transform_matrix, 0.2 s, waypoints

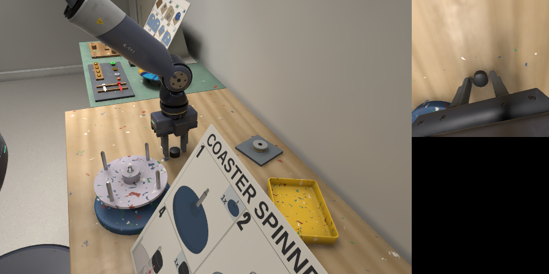R 579 -11 19, 0 0 -100, 99 10 0, 42. Base. Camera 408 -563 496, 34 72 -60, 92 -39 6
matrix: -0.105 0.994 -0.003 0.579 0.994 0.105 -0.003 -0.011 -0.002 -0.003 -1.000 0.019; gripper: 0.042
base: 0.000 0.000 0.000

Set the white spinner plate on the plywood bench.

matrix: 0.144 0.990 -0.004 0.564 0.990 -0.144 -0.003 -0.024 -0.004 -0.003 -1.000 0.096; gripper: 0.046
